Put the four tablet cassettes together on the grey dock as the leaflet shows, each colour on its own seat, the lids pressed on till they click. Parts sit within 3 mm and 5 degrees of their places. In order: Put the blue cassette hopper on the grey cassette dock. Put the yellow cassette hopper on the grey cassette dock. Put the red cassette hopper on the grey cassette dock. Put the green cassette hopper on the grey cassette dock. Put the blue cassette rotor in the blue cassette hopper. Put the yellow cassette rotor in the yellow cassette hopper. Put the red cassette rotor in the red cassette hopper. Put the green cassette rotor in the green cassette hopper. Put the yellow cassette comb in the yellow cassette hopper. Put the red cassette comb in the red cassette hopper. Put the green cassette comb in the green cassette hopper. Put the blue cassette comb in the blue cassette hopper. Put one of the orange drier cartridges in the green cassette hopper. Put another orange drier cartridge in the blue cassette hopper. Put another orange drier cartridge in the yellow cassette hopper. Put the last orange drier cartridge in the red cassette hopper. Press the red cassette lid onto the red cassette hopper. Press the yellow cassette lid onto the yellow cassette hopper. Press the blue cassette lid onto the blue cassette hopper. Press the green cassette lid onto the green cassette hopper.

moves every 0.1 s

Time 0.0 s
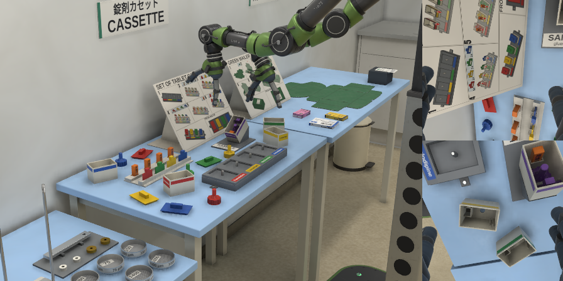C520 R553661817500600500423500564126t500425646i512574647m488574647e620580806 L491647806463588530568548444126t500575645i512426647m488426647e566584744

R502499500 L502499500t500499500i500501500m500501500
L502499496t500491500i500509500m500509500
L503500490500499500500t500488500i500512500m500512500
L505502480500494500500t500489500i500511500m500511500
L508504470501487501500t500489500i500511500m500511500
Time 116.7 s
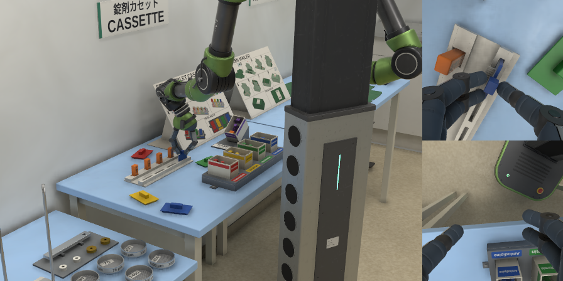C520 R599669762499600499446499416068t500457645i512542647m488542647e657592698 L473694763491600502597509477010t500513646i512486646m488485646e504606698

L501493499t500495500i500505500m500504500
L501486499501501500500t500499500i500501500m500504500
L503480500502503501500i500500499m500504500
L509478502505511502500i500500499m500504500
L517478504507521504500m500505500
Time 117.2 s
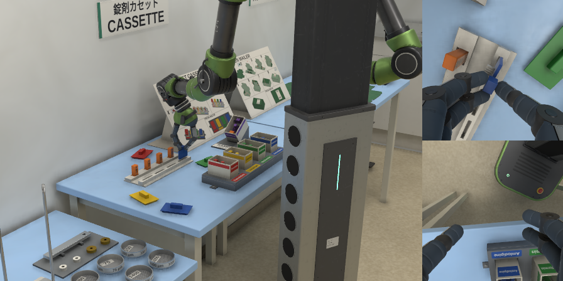C520 R599669762499600499446499416068t500457645i512542647m488542647e657592698 L474688763491599504596510473006t500511646i512486647m488491647e506607695

L525481507510530506500m500505500
L529483508511535508500t500497499i500501500m500500499
L532486509512538509500t500494498i500503499m500500499
L532487510511539510500
L533488510509540510500t500495498i500505498m500502499
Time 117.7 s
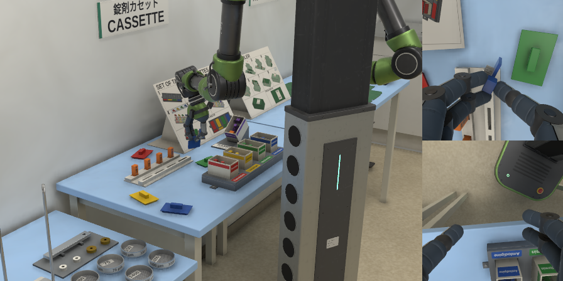C520 R599669762499600499446499416068t500457645i512542647m488542647e657592698 L484682767487596523574525438003t500509646i512486647m488492646e513608686

L533489511508541510500
L533490511506541510500
L533491511504541510500
L533491512502541511500t500497499
L533491512501541511500
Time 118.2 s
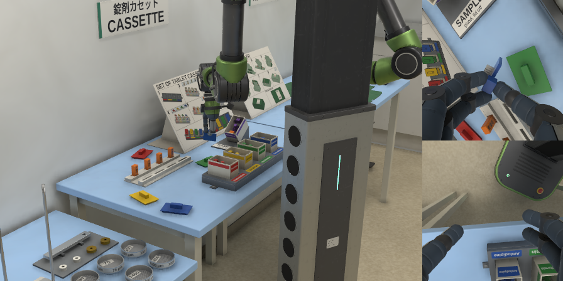C520 R599669762499600499446499416068t500457645i512542647m488542647e657592698 L498677772492592539522540411002t500509645i512486646m488493646e516609682

L533491513499541510500
L533492513498541510500
L533492513496541510500
L533493513494541510500
L533493513493540509500
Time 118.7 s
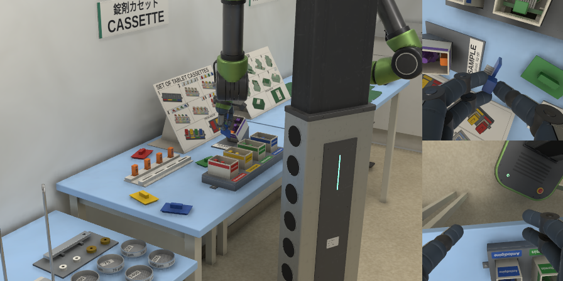C520 R599669762499600499446499416068t500457645i512542647m488542647e657592698 L512674778502592538461536415002t500509646i512486646m488493646e517609687

L533493513492540508500
L533494513491541508500
L533494513491541508500
L533495513491541507500
L533496513491541506500
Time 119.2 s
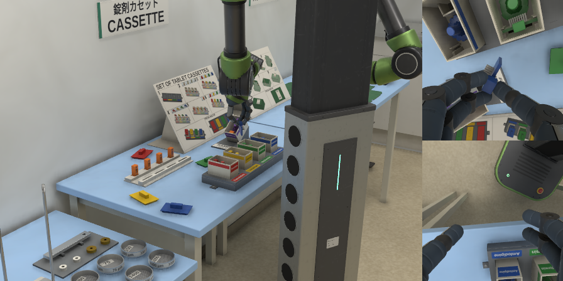C520 R599669762499600499446499416068t500457645i512542647m488542647e657592698 L528671784509597521413518455002t500509646i512486646m488493646e521607696

L533496513491541505500
L532497513491541505500
L529499512492538504500
L525501510493533503500
L519502507495524502500
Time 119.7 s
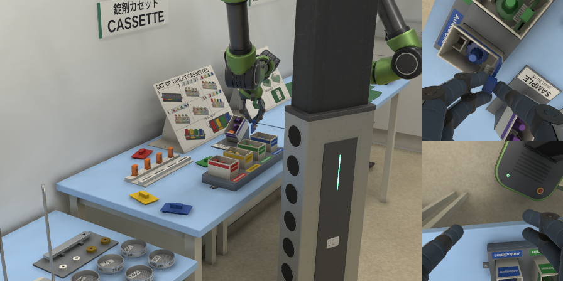C520 R599669762499600499446499416068t500457645i512542647m488542647e657592698 L541671790509600502401509508002t500509646i512486646m488493646e526604706

L513503504497516501500
L506503501
hold
hold
hold
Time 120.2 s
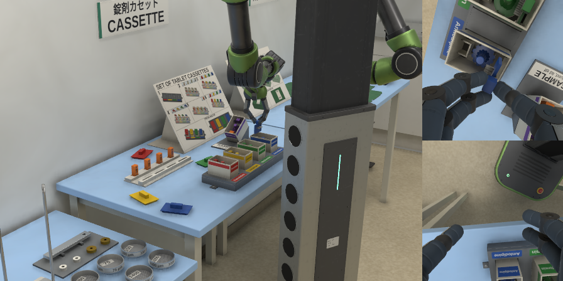C520 R599669762499600499446499416068t500457645i512542647m488542647e657592698 L544672791508600498403508521002t500509646i512486646m488493646e528603708

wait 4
L499499499500501500500
hold
hold
hold
L498500499500498500500
L496500499501496500500
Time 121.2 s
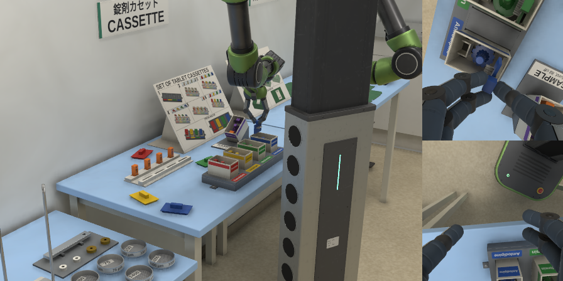C520 R599669762499600499446499416068t500457645i512542647m488542647e657592698 L544672791508600498403508522002t500509646i512486646m488493646e528603708

L496502499
L497505499i500505498m500501500
L499509499
L500512499
L500516499
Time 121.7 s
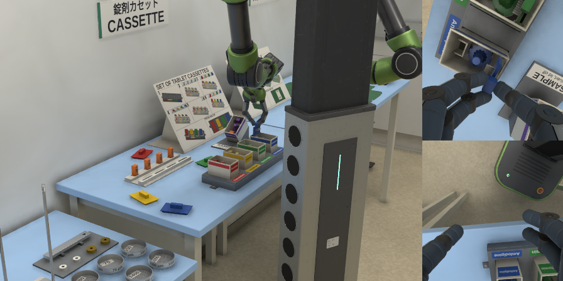C520 R599669762499600499446499416068t500457645i512542647m488542647e657592698 L543675791508600499402508519002t500509646i512486646m488493646e527603708

L500519499
L499520499
L499518499
L499512498
hold
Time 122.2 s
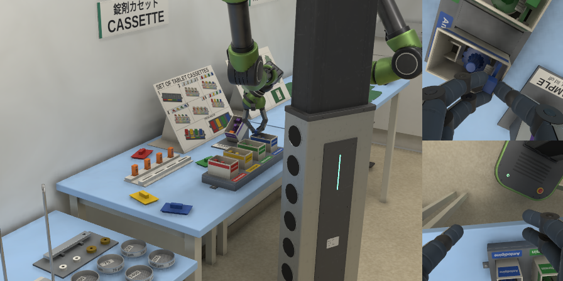C520 R599669762499600499446499416068t500457645i512542647m488542647e657592698 L543682791508600499402508519002t500509646i512486646m488493646e528603710

hold
Li500506498
L500501499
Lt500496498i500507498m500502499
hold
Lt500498499i500503499m500501500
L500500499t500500501i500499500m500499500
L499499499t500502500i500498500m500498500
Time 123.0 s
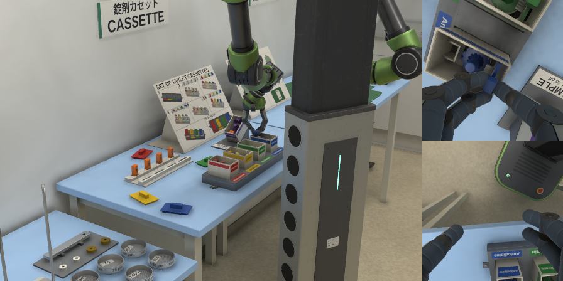C520 R599669762499600499446499416068t500457645i512542647m488542647e657592698 L543683791508600499402508519003t500509645i512486646m488493646e528603710

Lt500503500i500497500m500497500
L499498499t500505500i500497500m500496500
L500495499t500511500i500493500m500490500
L495491497t500516500i500487500m500484500
L486486495500502500500t500513500i500490500
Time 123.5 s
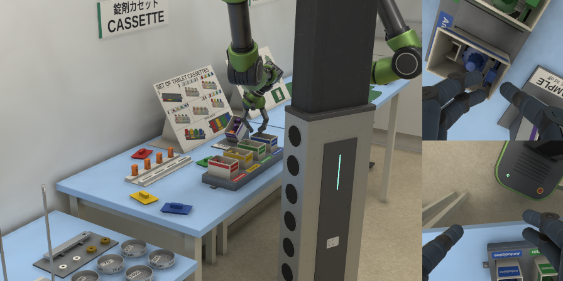C520 R599669762499600499446499416068t500457645i512542647m488542647e657592698 L543682791508600499402508519017t500517645i512480647m488486646e528603709

L471484492500504500500i500496500
L455486488500506500500
L443491486500507500500
L435497484500508500500
L431501483500509500500
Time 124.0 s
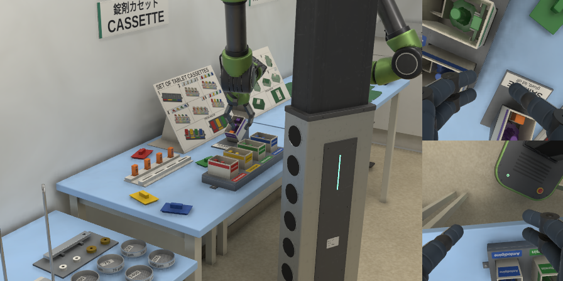C520 R599669762499600499446499416068t500457645i512542647m488542647e657592698 L525677787509600498404509527036t500527645i512474647m488474646e521606699

L430503482500509500500
L430505483500509501500
L431506483500509501500
L431508483500510501500
L431509483500509501500
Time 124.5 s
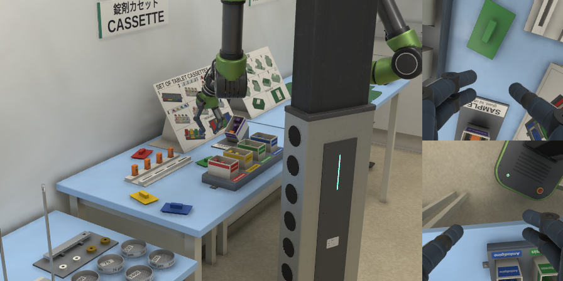C520 R599669762499600499446499416068t500457645i512542647m488542647e657592698 L495679780509600496409509540036t500528645i512474647m488474646e515608690

L432511483500509501500
L433513483500509501500
L437514485501509501500
L445515486501507501500
L458514489500505501500
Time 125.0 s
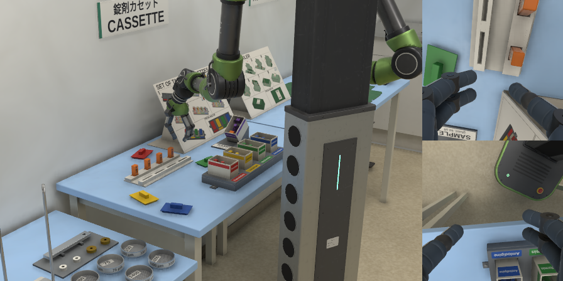C520 R599669762499600499446499416068t500457645i512542647m488542647e657592698 L468684773508600495415509551036t500528645i512474647m488474646e512608690

L472513492500504501500
L485509496
L493505498
hold
hold
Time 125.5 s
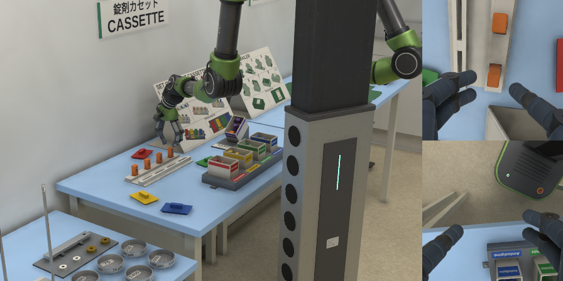C520 R599669762499600499446499416068t500457645i512542647m488542647e657592698 L460688772507600495416509554036t500528645i512474647m488474646e510608691

hold
L501500499
hold
L502500499
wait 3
L500505499t500496500i500504500m500503501
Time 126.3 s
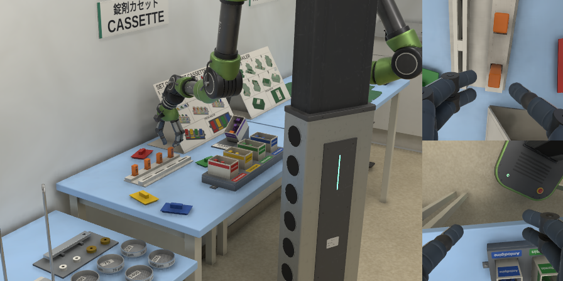C520 R599669762499600499446499416068t500457645i512542647m488542647e657592698 L460688771507600495416509554036t500528645i512474647m488474646e510608691

L500511499t500495500i500505500m500504501
L500515500t500495500i500505500m500504500
L500514500t500495500i500505500m500506500
L500509500t500495500i500505500m500506500
Lt500495500i500505500m500505500
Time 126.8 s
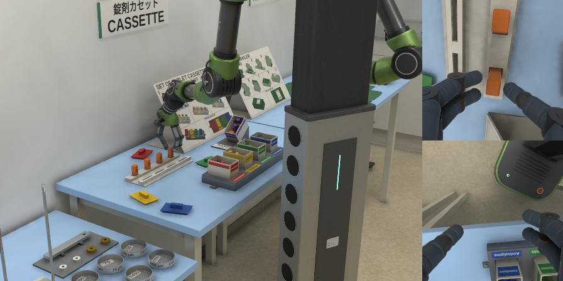C520 R599669762499600499446499416068t500457645i512542647m488542647e657592698 L460694772507600495416509554023t500520645i512481647m488481647e509607693

Lt500495500i500505500m500505500
Lt500495500i500505500m500506500
L500497499t500495500i500505500
L500493499t500500501i500505500m500503500
L501485499t500497499i500502499m500503499
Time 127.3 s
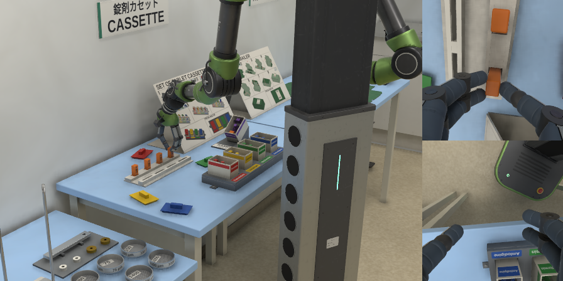C520 R599669762499600499446499416068t500457645i512542647m488542647e657592698 L460693772507600495416509554013t500516646i512486647m488486647e509607693

L505478498t500494497i500503498m500504498
L519473496t500493497
L536471494t500493497i500505498m500506498
L553472492
L565474490t500494498
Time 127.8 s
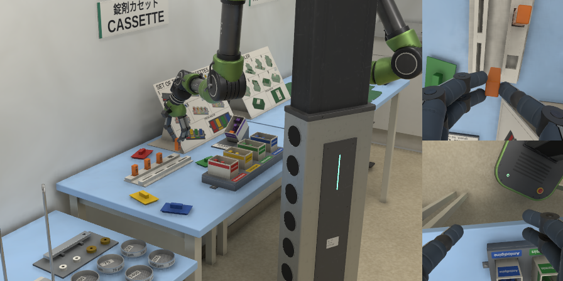C520 R599669762499600499446499416068t500457645i512542647m488542647e657592698 L470683770507600495416508554012t500515645i512486647m488486647e514609685

L572477489
L575480489500500499500
L576483489
L576485489
L576487488
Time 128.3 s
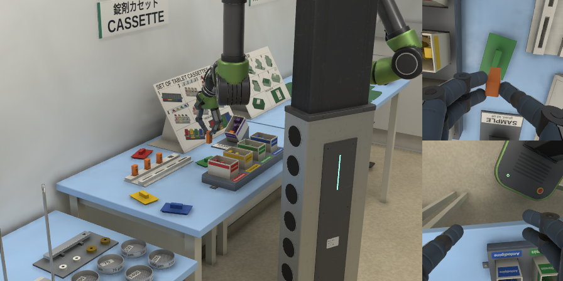C520 R599669762499600499446499416068t500457645i512542647m488542647e657592698 L498675767506600495416508554012t500515645i512486647m488486647e517609673

L577488489
L577491488
L576493489
L570496490
L561500491499499499500
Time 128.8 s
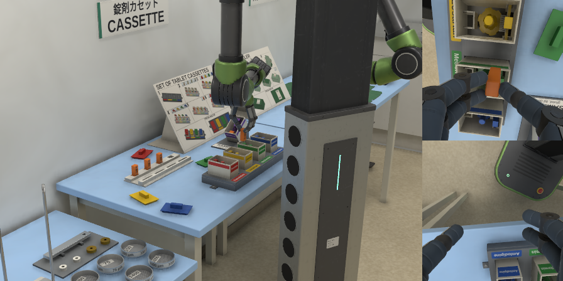C520 R599669762499600499446499416068t500457645i512542647m488542647e657592698 L530670762506600496416508554012t500515645i512486647m488486647e515609673

L545504494
L529506496
L515505498
L506503499500500499500
hold
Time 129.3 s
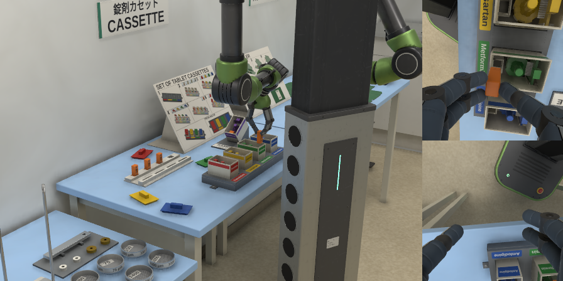C520 R599669762499600499446499416068t500457645i512542647m488542647e657592698 L546672760507600495416508553012t500515645i512486647m488486647e516609677

hold
L499500499
hold
hold
hold
L499499500
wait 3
L499501499501499499500
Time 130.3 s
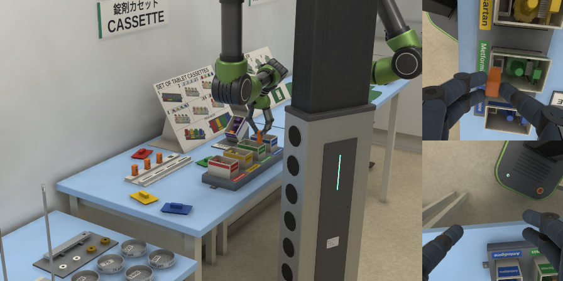C520 R599669762499600499446499416068t500457645i512542647m488542647e657592698 L545672760507600495416509553012t500515645i512486647m488486647e516609677

L498505499502498499500
L498513499
L499520499
L499522499
L500520499
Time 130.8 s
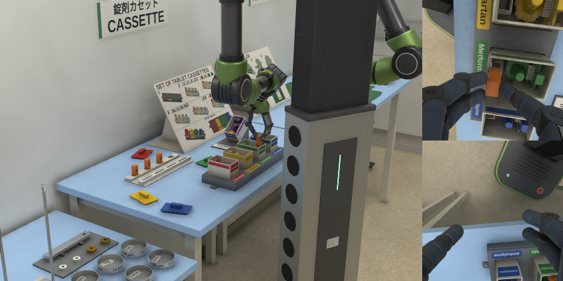C520 R599669762499600499446499416068t500457645i512542647m488542647e657592698 L545678760508600497415509552012t500515645i512486647m488486647e516609677

L500516500
L500512500
L500507499
hold
hold
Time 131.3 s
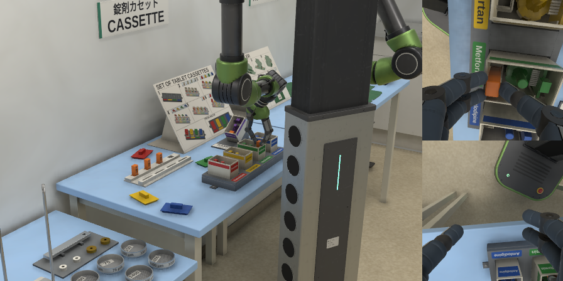C520 R599669762499600499446499416068t500457645i512542647m488542647e657592698 L545682760508600497415509552012t500515645i512486646m488486647e517609677

L499501499
hold
hold
L499500499t500495498i500504499m500505498
L499498499t500498500i500501500m500502500
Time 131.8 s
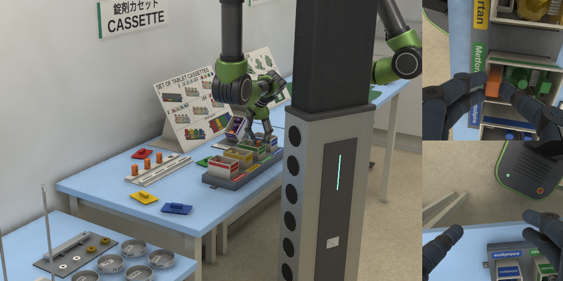C520 R599669762499600499446499416068t500457645i512542647m488542647e657592698 L545682760508600497415509552012t500515645i512486646m488486647e516609677

Lt500501500i500499500m500499500
L500497500t500502500i500498500m500498500
L501489499t500503500i500497500m500497500
L503481498t500504500i500496500m500496500
L510483493t500507500i500493500m500493500
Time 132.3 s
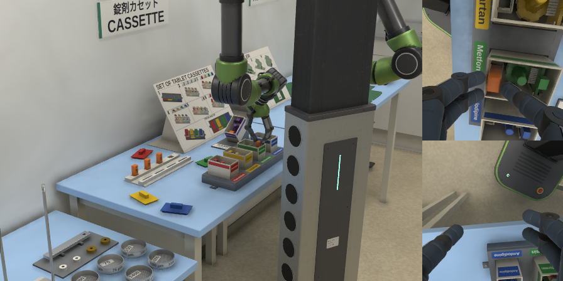C520 R599669762499600499446499416068t500457645i512542647m488542647e657592698 L545680760508600497415509552017t500518646i512483647m488483647e516609677

L517491489
L515501490
L509509494m500498499
L503517498
L500523499
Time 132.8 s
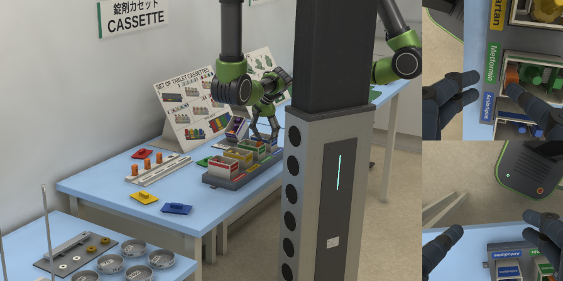C520 R599669762499600499446499416068t500457645i512542647m488542647e657592698 L550679757508600497415508552029t500523645i512477647m488477647e516609677

L499528499
L499531498t500502501
L500525498t500503501
Lt500504502
hold
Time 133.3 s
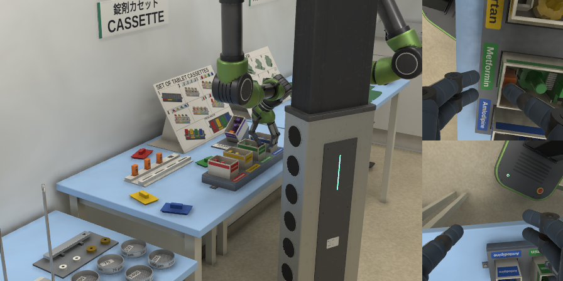C520 R599669761499600500446499416068t500457645i512542647m488542647e657592698 L550685758506600499415506552026t500520643i512477647m488477646e517609678

Lt500506504
Lt500507505
Lt500508505
L499506497t500513505i500497499m500497500
L495492499499500499500t500514505
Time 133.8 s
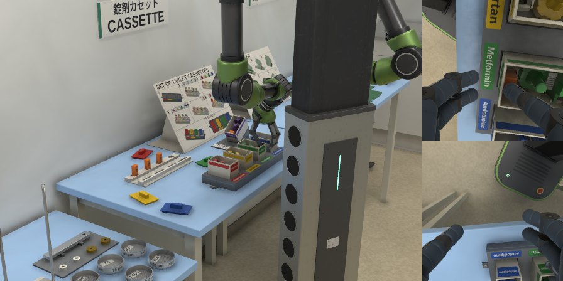C520 R599669761499600500446499416068t500457645i512542647m488542647e657592698 L550685758506600499415506552028t500521644i512476647m488476646e517609678

L483482500500500500500t500515505i500498500
L465477501t500512503
L448479500500501499500t500499499
L434486498t500493497
L427493498
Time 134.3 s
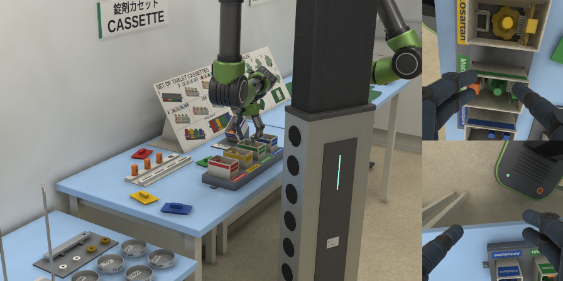C520 R599669762499600499446499416068t500457645i512542647m488542647e657592698 L535678758506600498415506553040t500532647i512474647m488474646e514609670

L424497499499500500500
R500500500 L424500499
L423502499t500499500
L423504499500501501500
L423506499500501501500
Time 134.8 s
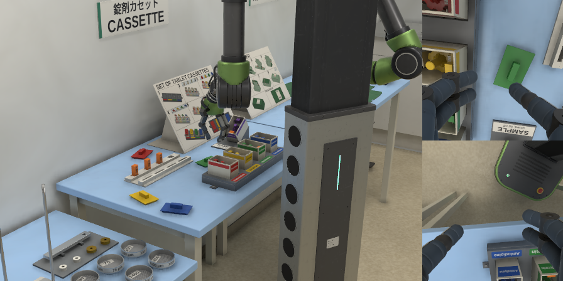C520 R599669762499600499446499416068t500457645i512542647m488542647e657592698 L500678757508600497416508553036t500527645i512474647m488474646e517608665

L423508499
L423509500
L423510500499500501500
L424512500
L428514499499501501500
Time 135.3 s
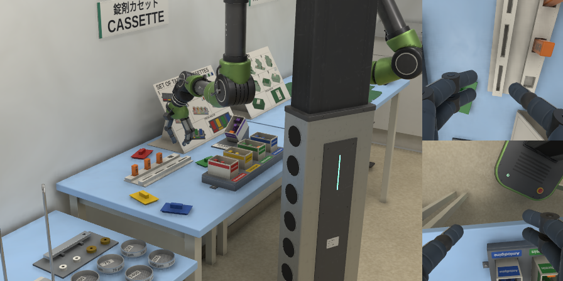C520 R599669762499600499446499416068t500457645i512542647m488542647e657592698 L468682757508600496416509553036t500527645i512474647m488474646e518609674

L436515499
L450515499
L467514499
L482510499
hold
